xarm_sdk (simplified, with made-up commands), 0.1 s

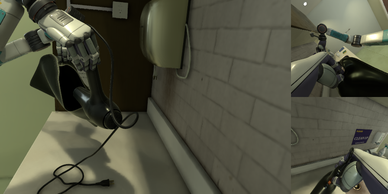R 389 -622 416, 44 20 -87, 46 -89 3, 23, tips 14 24 123, 25 62 123, 2 63 123, -12 54 120, -27 56 107. L 379 -321 382, -12 -29 -95, 36 88 -31, 0, tips 14 -42 122, 22 -51 120, 4 -50 124, -13 -48 120, -28 -50 106. Camera 221 -1166 497, 51 81 -28, 86 -51 8
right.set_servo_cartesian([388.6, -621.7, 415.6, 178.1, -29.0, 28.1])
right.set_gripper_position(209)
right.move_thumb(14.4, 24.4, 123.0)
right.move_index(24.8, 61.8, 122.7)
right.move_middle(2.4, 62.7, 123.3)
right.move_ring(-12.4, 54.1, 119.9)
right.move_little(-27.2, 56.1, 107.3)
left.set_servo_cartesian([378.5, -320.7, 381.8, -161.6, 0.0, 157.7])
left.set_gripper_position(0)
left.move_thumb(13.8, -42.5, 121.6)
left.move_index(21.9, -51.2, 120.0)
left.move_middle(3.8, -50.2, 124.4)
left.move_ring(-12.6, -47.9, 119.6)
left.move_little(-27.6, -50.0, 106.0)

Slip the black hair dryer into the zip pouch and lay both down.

right.set_servo_cartesian([380.3, -590.4, 418.3, 176.1, -27.3, 28.5])
right.set_gripper_position(74)
right.move_thumb(21.3, 69.9, 99.2)
right.move_index(19.7, 37.7, 113.5)
right.move_middle(4.7, 48.4, 117.3)
right.move_ring(-12.4, 54.0, 119.9)
right.move_little(-27.5, 56.5, 107.8)
left.set_servo_cartesian([378.3, -320.5, 382.1, -161.6, 0.1, 157.7])
left.move_thumb(22.0, -79.5, 96.8)
left.move_index(18.7, -29.2, 108.1)
left.move_middle(5.8, -34.7, 115.4)
left.move_ring(-12.4, -48.0, 119.1)
